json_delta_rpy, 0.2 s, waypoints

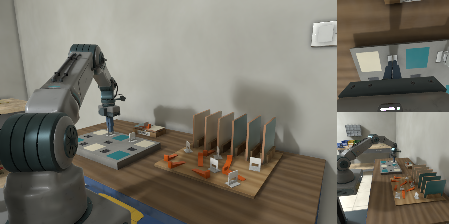R 579 440 881, 0 0 -100, 0 -100 0, 2. Base. Camera -132 -457 1202, 78 59 -21, 60 -80 -2

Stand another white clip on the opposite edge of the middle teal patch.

{"arm": {"position": {"x": 0.2, "y": 0.5, "z": -0.4}, "rotation": {"roll": 0.3, "pitch": -0.2, "yaw": 0.0}, "grip": 0.00}}
